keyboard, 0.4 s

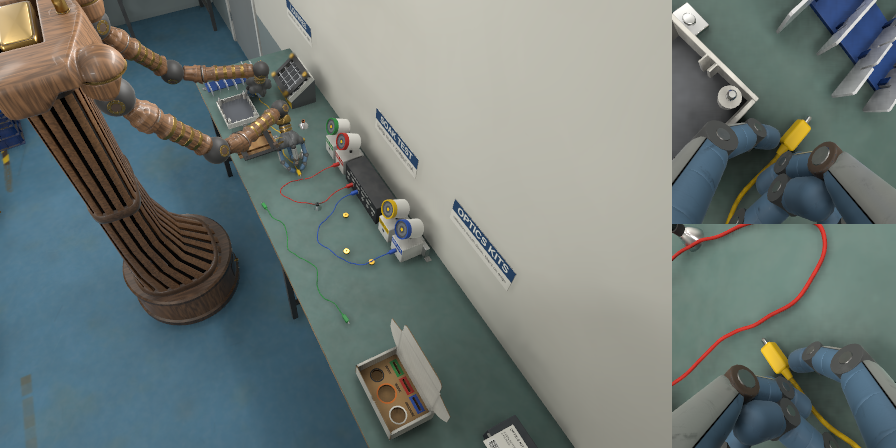R -211 1670 1568, 24 80 -55, -32 60 73, 0, tips 0 19 151, 20 -1 179, 0 -24 109, -20 -1 179. L -457 1670 2126, -24 85 46, -40 -52 76, 0, tips 0 -19 150, 19 0 179, 0 24 109, -19 1 179. Base. Camera 1688, -1 80 59, 100 2 0

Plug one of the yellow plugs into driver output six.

R> thumb 0 -1 -2 index 0 2 1 ring 1 3 1 L> index -18 0 -11 ring 16 0 -9
